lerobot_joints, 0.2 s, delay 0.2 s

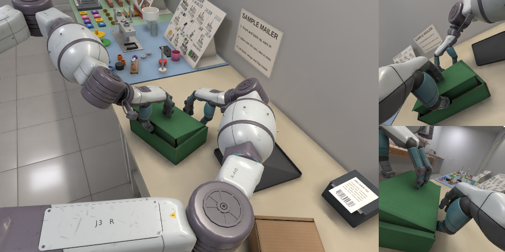R joints 116 37 -82 69 134 -71 -59, 828 -91 54, -23 27 -93, 9 96 26, 40, tips 22 28 154, 30 88 155, 5 88 154. L joints 132 25 -97 123 44 -95 102, 685 -65 108, 21 2 -98, -97 -7 -21, 58, tips 21 -22 153, 30 -98 154, 6 -102 154. Torso joints 279. Base. Camera 285 -591 690, 53 51 -68, 73 -68 6
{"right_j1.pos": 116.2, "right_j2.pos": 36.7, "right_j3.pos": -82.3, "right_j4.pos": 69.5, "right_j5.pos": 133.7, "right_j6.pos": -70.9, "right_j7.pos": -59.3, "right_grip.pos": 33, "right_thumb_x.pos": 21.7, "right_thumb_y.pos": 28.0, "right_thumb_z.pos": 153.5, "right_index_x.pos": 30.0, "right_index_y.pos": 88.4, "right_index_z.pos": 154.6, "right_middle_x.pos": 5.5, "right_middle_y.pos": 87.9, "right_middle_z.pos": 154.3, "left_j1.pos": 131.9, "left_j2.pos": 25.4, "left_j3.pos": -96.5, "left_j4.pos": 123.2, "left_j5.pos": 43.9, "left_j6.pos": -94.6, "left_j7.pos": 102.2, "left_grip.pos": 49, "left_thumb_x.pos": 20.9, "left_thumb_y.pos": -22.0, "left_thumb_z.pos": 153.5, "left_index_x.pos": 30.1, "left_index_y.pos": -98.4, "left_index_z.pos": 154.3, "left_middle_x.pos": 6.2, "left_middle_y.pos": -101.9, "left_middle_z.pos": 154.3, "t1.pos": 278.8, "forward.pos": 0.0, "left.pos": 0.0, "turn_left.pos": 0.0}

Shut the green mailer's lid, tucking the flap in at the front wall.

{"right_j1.pos": 116.3, "right_j2.pos": 36.7, "right_j3.pos": -82.2, "right_j4.pos": 69.6, "right_j5.pos": 133.7, "right_j6.pos": -70.9, "right_j7.pos": -59.2, "right_grip.pos": 34, "right_thumb_x.pos": 22.0, "right_thumb_y.pos": 28.4, "right_thumb_z.pos": 153.5, "right_index_x.pos": 30.0, "right_index_y.pos": 88.6, "right_index_z.pos": 154.7, "right_middle_x.pos": 5.5, "right_middle_y.pos": 87.4, "right_middle_z.pos": 153.8, "left_j1.pos": 130.9, "left_j2.pos": 26.2, "left_j3.pos": -92.0, "left_j4.pos": 116.6, "left_j5.pos": 59.9, "left_j6.pos": -90.8, "left_j7.pos": 94.8, "left_grip.pos": 66, "left_thumb_x.pos": 21.8, "left_thumb_y.pos": -8.5, "left_thumb_z.pos": 152.7, "left_index_x.pos": 30.1, "left_index_y.pos": -110.7, "left_index_z.pos": 154.3, "left_middle_x.pos": 6.2, "left_middle_y.pos": -111.3, "left_middle_z.pos": 154.3, "t1.pos": 277.5, "forward.pos": 0.0, "left.pos": 0.0, "turn_left.pos": 0.0}
